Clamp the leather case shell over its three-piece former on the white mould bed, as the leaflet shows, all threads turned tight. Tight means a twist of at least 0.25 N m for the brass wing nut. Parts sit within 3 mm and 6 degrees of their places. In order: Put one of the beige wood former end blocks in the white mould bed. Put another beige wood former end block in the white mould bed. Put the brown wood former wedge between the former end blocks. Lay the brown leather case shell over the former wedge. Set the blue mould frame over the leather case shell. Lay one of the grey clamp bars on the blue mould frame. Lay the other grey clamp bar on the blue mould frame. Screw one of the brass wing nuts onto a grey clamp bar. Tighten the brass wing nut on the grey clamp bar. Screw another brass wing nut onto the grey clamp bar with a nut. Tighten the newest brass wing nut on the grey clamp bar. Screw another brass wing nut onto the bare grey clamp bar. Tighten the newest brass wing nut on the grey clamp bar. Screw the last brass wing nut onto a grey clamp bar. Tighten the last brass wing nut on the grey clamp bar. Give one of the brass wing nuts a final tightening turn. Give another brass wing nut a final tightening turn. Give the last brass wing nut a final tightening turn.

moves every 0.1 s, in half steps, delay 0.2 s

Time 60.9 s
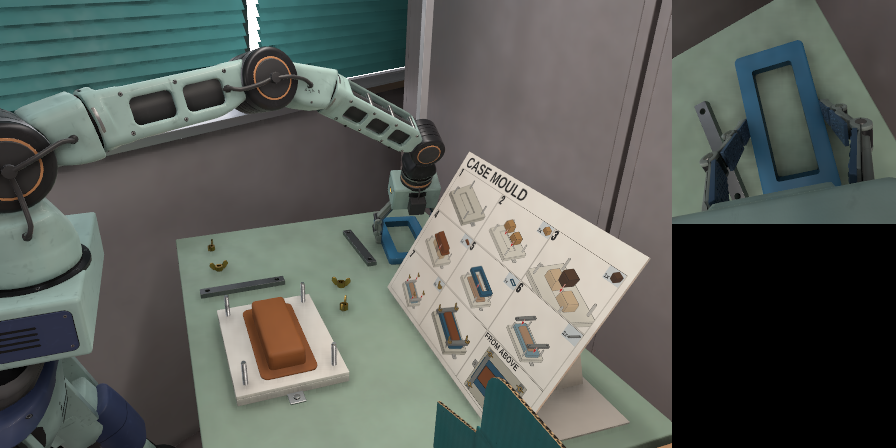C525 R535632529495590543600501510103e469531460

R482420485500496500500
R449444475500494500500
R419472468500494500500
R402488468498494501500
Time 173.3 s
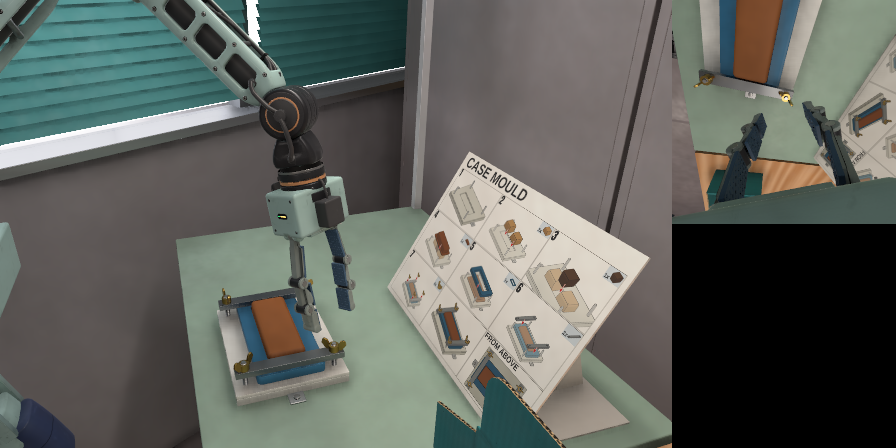C525 R493604417521596481567500574060e411482446

R484464497475500477500
R486468496480502477500
R486472496483502482500
R486472496488500489500
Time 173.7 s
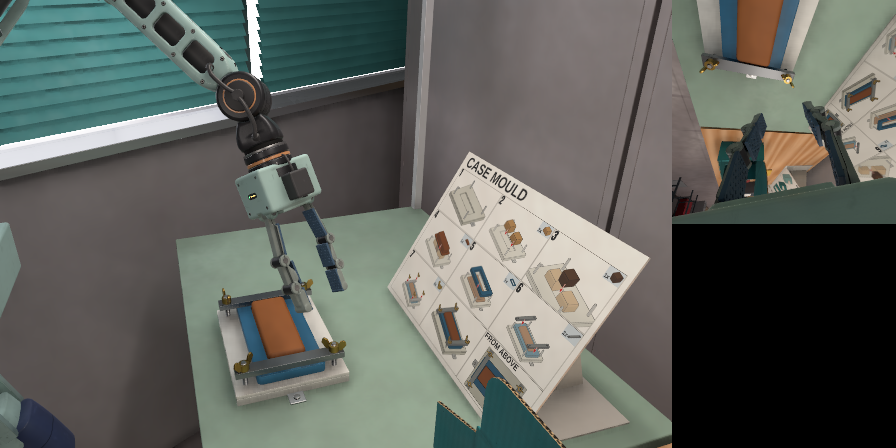C525 R490597416536587467567500574060e398483455

R484472497
R488484496
R497496499
hold
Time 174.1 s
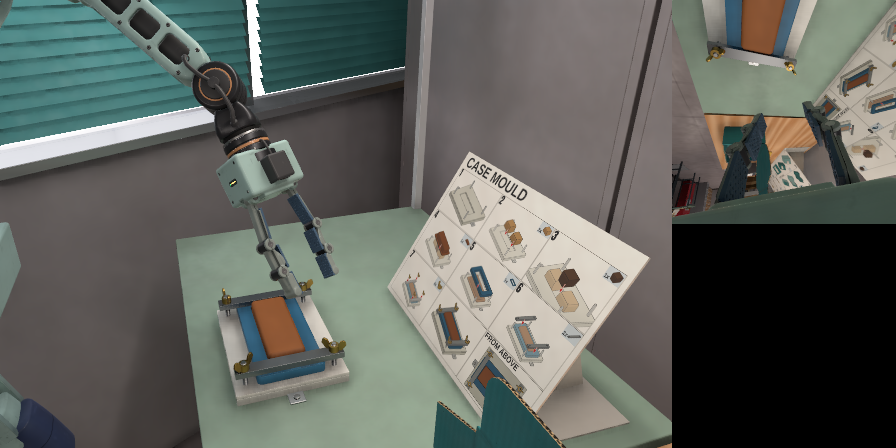C525 R487590415542582461567500574060e387485461

hold
hold
hold
R500500500
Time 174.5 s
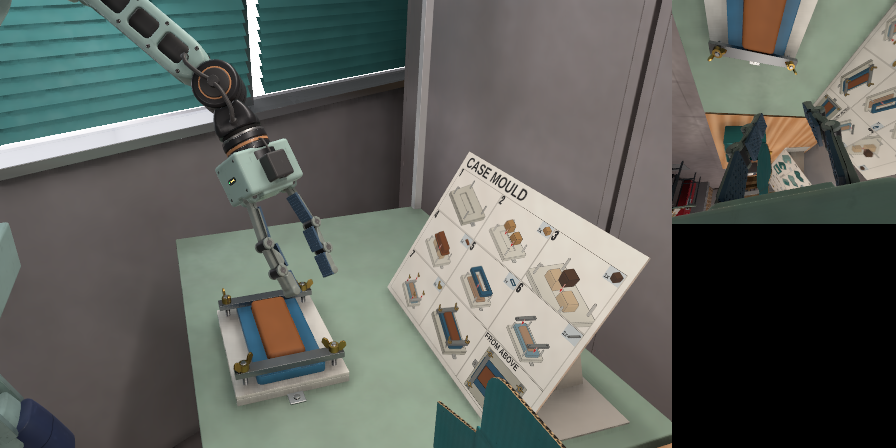C525 R487590415542582461567500574060e386485461

hold
hold
hold
hold
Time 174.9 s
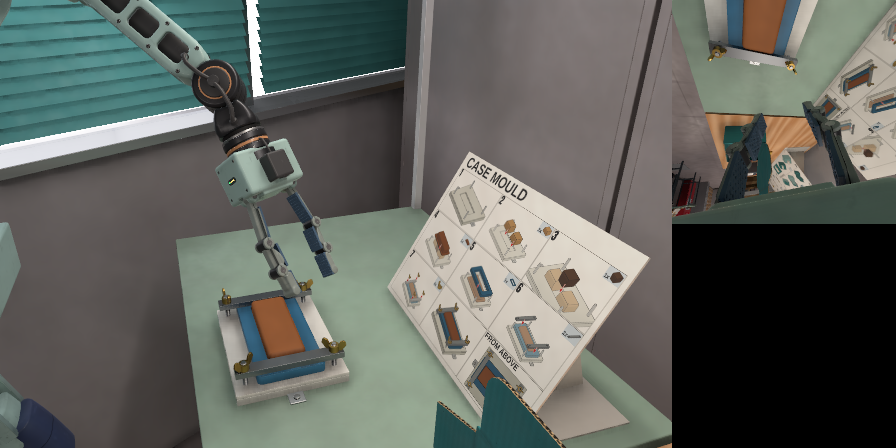C525 R487590415542582461567500574060e386485461

hold
hold
hold
hold
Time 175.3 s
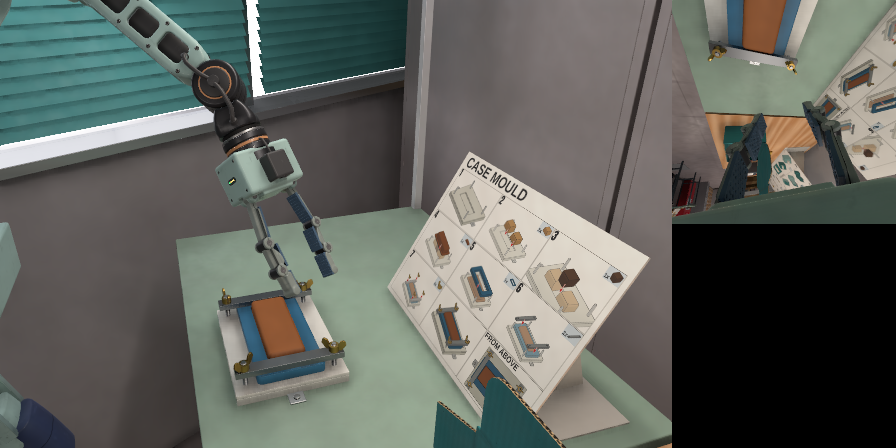C525 R487590415542582461567500574060e386485461

done
